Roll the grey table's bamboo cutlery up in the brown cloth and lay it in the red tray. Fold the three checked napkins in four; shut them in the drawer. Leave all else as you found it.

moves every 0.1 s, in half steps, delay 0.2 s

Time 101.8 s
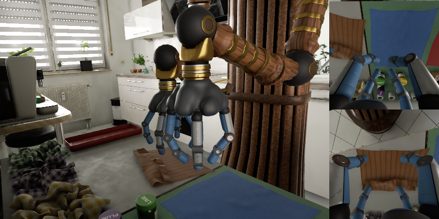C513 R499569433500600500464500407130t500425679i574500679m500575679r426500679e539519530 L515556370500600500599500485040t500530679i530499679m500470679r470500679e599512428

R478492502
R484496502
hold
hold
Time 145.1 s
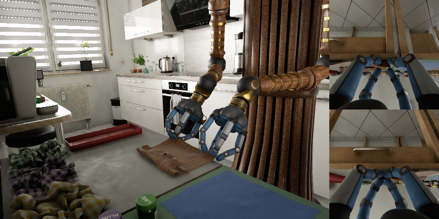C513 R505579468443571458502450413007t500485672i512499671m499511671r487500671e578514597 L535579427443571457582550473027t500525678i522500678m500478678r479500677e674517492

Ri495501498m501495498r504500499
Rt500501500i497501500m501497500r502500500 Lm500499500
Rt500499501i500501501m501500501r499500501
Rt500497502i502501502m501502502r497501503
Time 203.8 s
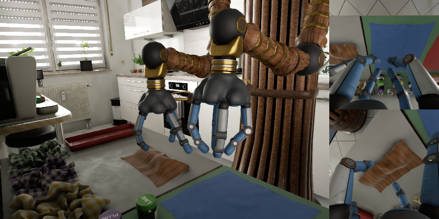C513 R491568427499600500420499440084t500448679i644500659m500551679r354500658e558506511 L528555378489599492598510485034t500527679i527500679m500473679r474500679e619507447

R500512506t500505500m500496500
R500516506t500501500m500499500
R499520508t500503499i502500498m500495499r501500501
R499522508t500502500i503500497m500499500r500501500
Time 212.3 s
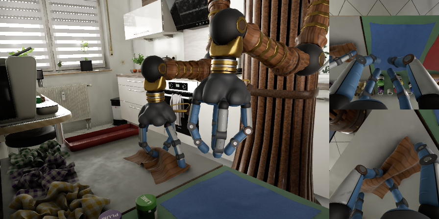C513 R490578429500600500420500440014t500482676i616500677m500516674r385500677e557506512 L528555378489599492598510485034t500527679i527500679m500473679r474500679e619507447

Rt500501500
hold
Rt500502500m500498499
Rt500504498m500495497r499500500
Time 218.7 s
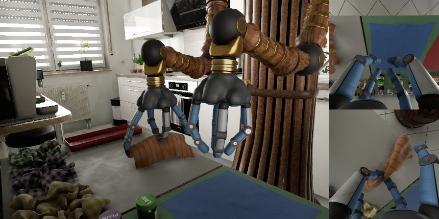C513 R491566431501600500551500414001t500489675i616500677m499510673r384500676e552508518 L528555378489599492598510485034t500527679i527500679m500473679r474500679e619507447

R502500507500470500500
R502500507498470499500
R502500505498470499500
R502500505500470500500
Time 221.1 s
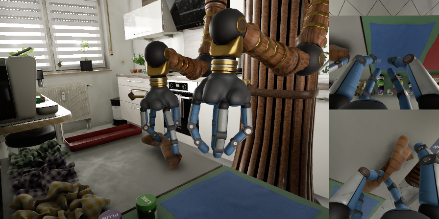C513 R493567434500600501591500541001t500489675i616500677m499510673r384500676e548510525 L528555378489599492598510485034t500527679i527500679m500473679r474500679e619507447

R502502505498478499500
R502502505498484499500
R500502504500488500500
hold
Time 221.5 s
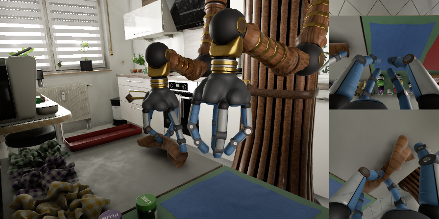C513 R493567435500600500583500556001t500489675i616500677m499510673r384500676e548511526 L528555378489599492598510485034t500527679i527500679m500473679r474500679e619507447

R499500502500498500500
hold
hold
R501502503
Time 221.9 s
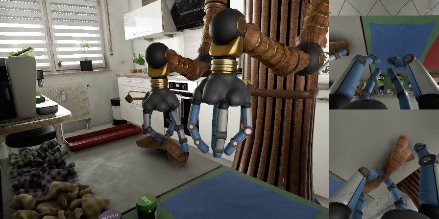C513 R493568435500600501580500559001t500489675i616500677m499510673r384500676e547510526 L528555378489599492598510485034t500527679i527500679m500473679r474500679e619507447

R501506503
R499510502
R497512501
R497512501
R497514501
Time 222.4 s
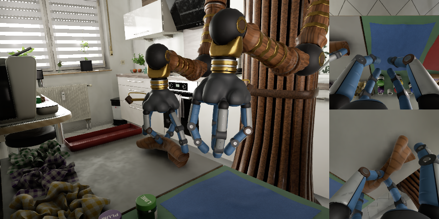C513 R493569435500600501580500559001t500489675i616500677m499510673r384500676e547510526 L528555378489599492598510485034t500527679i527500679m500473679r474500679e619507447

R497516501
R497516501e493488474
R499514502
R502512501
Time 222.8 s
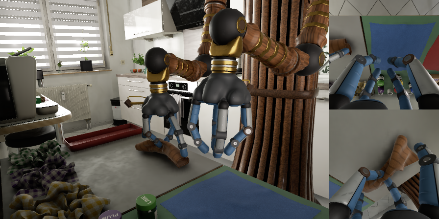C513 R493572434500600501580500559001t500489675i616500677m499510673r384500676e547510526 L528555378489599492598510485034t500527679i527500679m500473679r474500679e619507447

R499510502
R497506501
R499504504
hold
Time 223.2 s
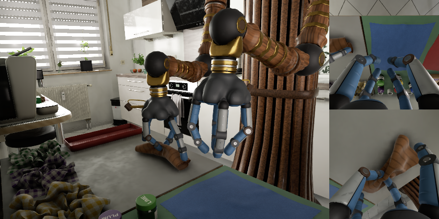C513 R493575434500600501580500559001t500489675i616500677m499510673r384500676e548510525 L528555378489599492598510485034t500527679i527500679m500473679r474500679e619507447

hold
hold
hold
hold
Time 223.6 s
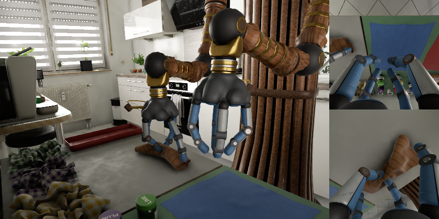C513 R492575434500600501580500559001t500489675i616500677m499510673r384500676e548510525 L528555378489599492598510485034t500527679i527500679m500473679r474500679e619507447

hold
Rt500504498i501500499m501493497r499500500
R501498503t500499500i512500494m501499500r489500495
Rt500491503i517500491m501510504r480500488
R499498502t500491503i522500487m501512505r478500486
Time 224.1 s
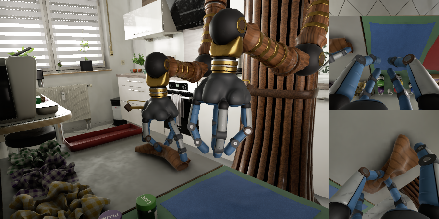C513 R492575434500600501580500559001t500489675i616500677m499509674r383500676e548510525 L528555378489599492598510485034t500527679i527500679m500473679r474500679e619507447

Rt500487503i516500489m501516505r484500489
R501498503t500495501i511500491m500507502r489500491
R500498504t500493501m500508501r493500494
Rt500498500i505500496m500503500
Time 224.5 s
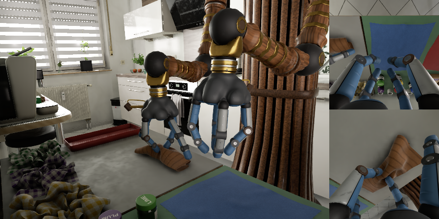C513 R492574434500600501580500559027t500476679i640500663m500523679r359500662e548510525 L528555378489599492598510485034t500527679i527500679m500473679r474500679e619507447

R501498503t500494500i506500494m500507500
R501498503t500498500i505500496m500502500
Rt500494500i505500496m500506500
R499498502t500498500m500503500
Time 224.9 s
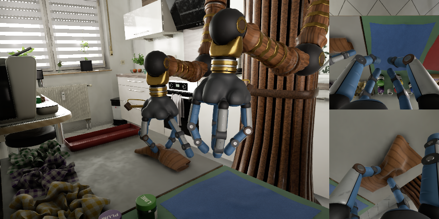C513 R492574434500600501581500559036t500472679i641500662m500528679r354500657e548510525 L528555378489599492598510485034t500527679i527500679m500473679r474500679e619507447

Rt500494500m500507500
R500498504t500498500m500503500
R500498504t500494500m500506500
hold
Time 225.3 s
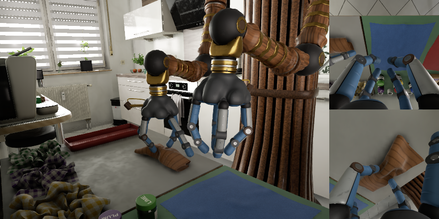C513 R492573434500600501580500559046t500467679i646500658m500533679r354500657e548510525 L528555378489599492598510485034t500527679i527500679m500473679r474500679e619507447

hold
hold
R501500503
hold
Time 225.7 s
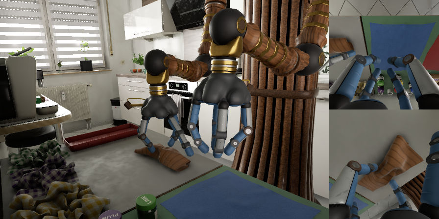C513 R492573434500600501580500559058t500461679i646500658m500539679r354500657e548510525 L528555378489599492598510485034t500527679i527500679m500473679r474500679e619507447

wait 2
R500488504
R499472504500502500500
R499464502498506499500
R499462502498510499500
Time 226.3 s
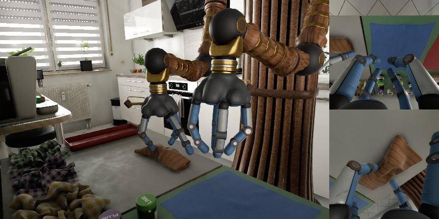C513 R492570434500600500581500559058t500461679i646500658m500539679r354500657e547510525 L528555378489599492598510485034t500527679i527500679m500473679r474500679e619507447

R501470503500516500500
R501478503500522500500
R499486502500526500500
R499488502501526498500
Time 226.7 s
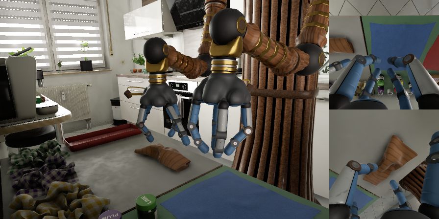C513 R492563434500600500586500551058t500461679i646500658m500539679r354500657e547510524 L528555378489599492598510485034t500527679i527500679m500473679r474500679e619507447

R501488503501526498500
R501490503500526500500
R501492503500526500500
R500492504500526500500
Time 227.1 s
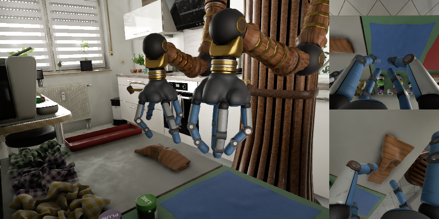C513 R492560434500600500596500529058t500461679i646500658m500539679r354500657e548509523 L528555378489599492598510485034t500527679i527500679m500473679r474500679e619507447

R499494504500526500500
R499496502500526500500
R501496503500526500500
R501498503500526500500
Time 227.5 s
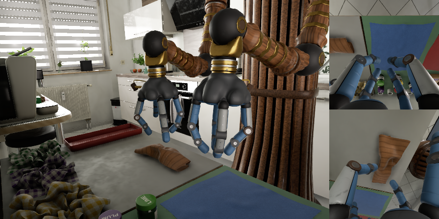C513 R492559434500600500599500511058t500461679i646500658m500539679r354500657e548509523 L528555378489599492598510485034t500527679i527500679m500473679r474500679e619507447

R501500503500524500500
R499498502500520500500
R499500504500514500500
R500500504500510500500
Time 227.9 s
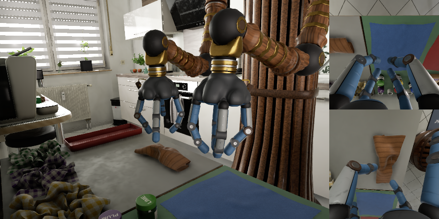C513 R492558434500600500600500492058t500461679i646500658m500539679r354500657e549509522 L528555378489599492598510485034t500527679i527500679m500473679r474500679e619507447

R501500503
hold
hold
hold
R503502503 L503500503
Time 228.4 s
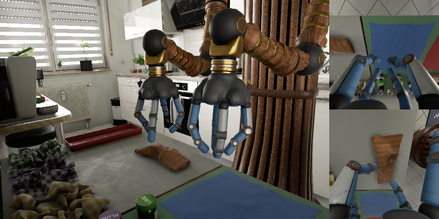C513 R492558434500600500599500486058t500461679i646500658m500539679r354500657e549509522 L528555378489599492598510485034t500527679i527500679m500473679r474500679e619507447

R506502502 L507500503 B502499498
R513500501 L514500501500498500500 B504499497
R518500498500498500500 L521502502500496500500 B505498495
R523502496500496500500 L528502500 B507497493
R527502495498496499500 L534500500500498500500 B509497492
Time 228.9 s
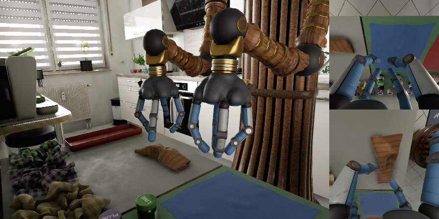C513 R493558434500600500599500485058t500461679i646500658m500539679r354500657e548509522 L528555379489599492598510485034t500527679i527500679m500473679r474500679e619508447

R532502495498496499500 L539500500500496500500 B510497491
R536502494500496500500 L546500498500494500500 B511496490
R541502493500496500500 L549500499 B513495489
R542502494500496500500 L551502499498496499500 B514495488
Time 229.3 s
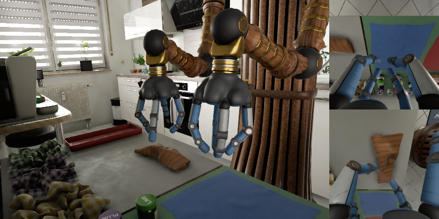C513 R493558434500600500599500486058t500461679i646500658m500539679r354500657e547510523 L528555378488599492598510485034t500527679i527500679m500473679r474500679e618510448

R542502493500494500500 L553502499498494499500 B514495487
R547500492500494500500 L555500499501494498500 B514495486
R549500492501494498500 L557500499501494498500 B515495486
R547502491 L557502499500494500500 B515495487
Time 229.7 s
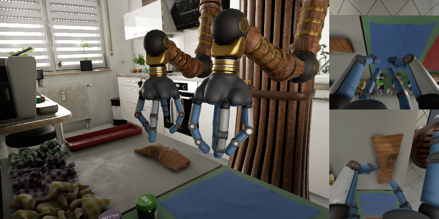C513 R492558434499600500599501486058t500461679i646500658m500539679r354500657e544511524 L528555378488599491598510485034t500527679i527500679m500473679r474500679e616513449

R547502491498496499500 L555502497500496500500 B514495487
R544500492498494499500 L554500499501496498500 B514495487
R543500495500494500500 L552500500501494498500 B513495488
R539502494500496500500 L548502500 B512496489
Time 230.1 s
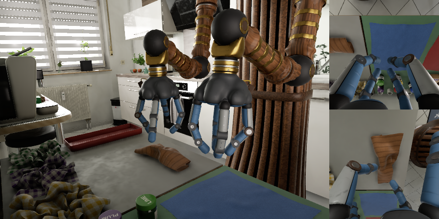C513 R493558433500600500599500485058t500461679i646500658m500539679r354500657e541512526 L528555378488599492598511485034t500527679i527500679m500473679r474500679e614516451

R534502494500496500500 L544500499498496500500 B511496490
R532500495500496498500 L537500499498496500500 B510496491
R528500496 L531500499500496500500 B508497493
R521500499500498500500 L524500501 B506498494
